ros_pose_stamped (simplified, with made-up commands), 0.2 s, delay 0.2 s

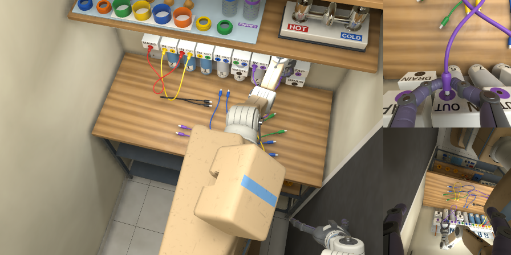R 297 38 536, -10 47 -87, -98 -21 0, 126, tips 0 -74 146, 0 74 147. L 148 761 207, 0 6 -100, -100 3 0, 8, tips 0 12 145, 0 -13 146. Base. Camera 40 -230 1622, -15 41 -90, 97 23 -6
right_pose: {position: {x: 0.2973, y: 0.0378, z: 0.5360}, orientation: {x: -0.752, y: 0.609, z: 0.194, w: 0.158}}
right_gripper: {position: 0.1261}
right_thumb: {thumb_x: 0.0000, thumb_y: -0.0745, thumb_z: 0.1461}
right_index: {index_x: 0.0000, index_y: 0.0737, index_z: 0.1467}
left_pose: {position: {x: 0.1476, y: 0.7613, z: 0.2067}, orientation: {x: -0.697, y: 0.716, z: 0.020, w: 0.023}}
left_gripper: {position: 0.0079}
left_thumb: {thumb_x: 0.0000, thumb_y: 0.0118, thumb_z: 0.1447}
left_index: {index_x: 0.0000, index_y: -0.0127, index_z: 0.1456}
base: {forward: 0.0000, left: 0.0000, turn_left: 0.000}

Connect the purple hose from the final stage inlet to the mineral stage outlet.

right_pose: {position: {x: 0.2971, y: 0.0359, z: 0.5360}, orientation: {x: -0.752, y: 0.609, z: 0.194, w: 0.159}}
right_thumb: {thumb_x: 0.0000, thumb_y: -0.0744, thumb_z: 0.1461}
left_pose: {position: {x: 0.1478, y: 0.7740, z: 0.2081}, orientation: {x: -0.697, y: 0.716, z: 0.021, w: 0.024}}
left_gripper: {position: 0.0000}
left_thumb: {thumb_x: 0.0000, thumb_y: -0.0243, thumb_z: 0.1192}
left_index: {index_x: 0.0000, index_y: 0.0374, index_z: 0.1027}
base: {forward: 0.0000, left: 0.0001, turn_left: 0.000}
